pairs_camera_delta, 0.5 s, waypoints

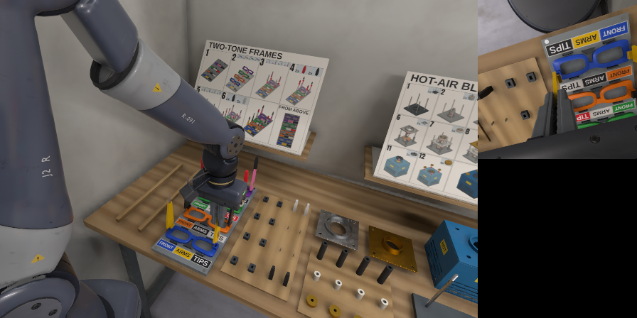R -49 144 589, -8 83 55, -91 -28 29, 4. Camera 568, 8 -83 -55

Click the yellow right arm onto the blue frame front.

position x=-1 y=+6 z=+6 rotation rx=+0.1 ry=+0.5 rz=+0.2 grip=-4
